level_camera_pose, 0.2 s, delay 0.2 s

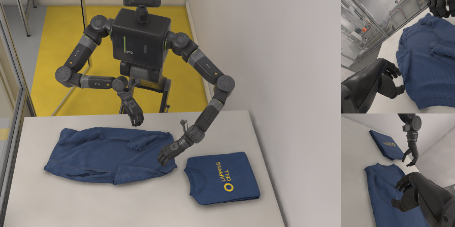R -64 1525 1245, 7 99 -8, 65 -10 -75, 30, tips 15 24 124, 21 69 125, 4 70 125, -12 70 122, -28 72 109. L 96 1560 1028, -13 99 -5, 93 14 34, 29, tips 15 -25 124, 21 -69 126, 4 -69 125, -12 -70 121, -27 -71 109. Base. Camera 2465, 6 76 65, 100 -8 0
R484881561507599492565490425030t500500500i500500500m500500500r500500500l500500500 L524890507487599495593514534029t500500500i500500500m500500500r500500500l500500500 B500500500

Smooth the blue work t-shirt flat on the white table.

R461880559507599492568490428030l500499500 L516886512489599495590512541029
